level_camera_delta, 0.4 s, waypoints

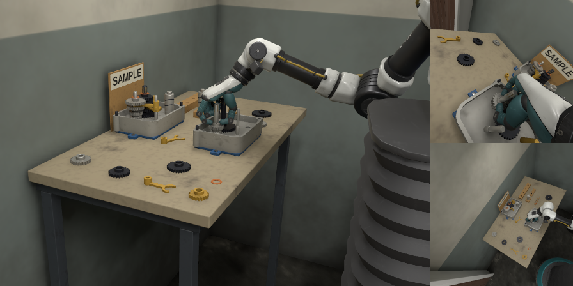R 17 407 1179, -1 99 -11, -100 -2 -6, 8, tips 18 30 107, 18 62 109, 6 44 63, -10 42 56, -22 42 51. Base. Camera 1261, 1 36 93, 100 -4 0

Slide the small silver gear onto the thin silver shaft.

R500501500500500500501t500498500i500502500m500499501r500500500l500500500
